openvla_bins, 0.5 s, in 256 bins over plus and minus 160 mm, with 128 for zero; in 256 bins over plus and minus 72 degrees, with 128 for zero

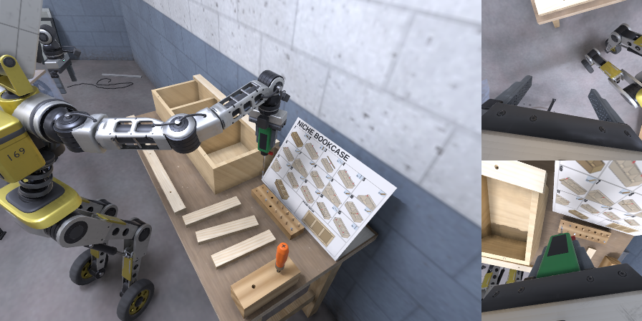R 85 -67 908, 0 75 66, 87 33 -37, 42. L -761 -336 1182, 0 75 66, 8 66 -74, 110. Base. Camera 810, 1 -75 -66

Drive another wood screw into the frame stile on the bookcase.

112 65 90 128 128 128 74 128 128 128 128 128 128 255 128 128 128
